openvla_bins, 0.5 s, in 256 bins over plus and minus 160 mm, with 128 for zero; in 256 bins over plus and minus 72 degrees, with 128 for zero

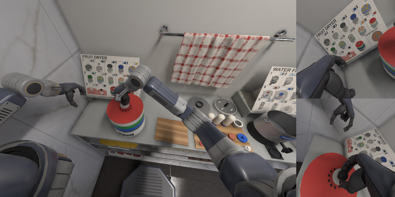R -133 14 561, -1 64 77, -84 -42 34, 25, tips 15 27 124, 24 67 125, 6 67 125, -10 43 56, -22 42 51. L -376 3 554, 0 64 77, -2 77 -64, 69, tips 15 -5 124, 24 -88 125, 6 -89 125, -10 -40 66, -21 -39 59. Base. Head 5 50. Camera 1501, 0 -64 -77

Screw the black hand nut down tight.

128 128 128 128 141 144 27 129 127 128 128 128 128 128 128 128 128 128 128 128 128 128 128 128 128 128 128 128 182 128 128 128 128 128 128 128 128 128 128 128 128 128 128 128 128 128 128 128 128
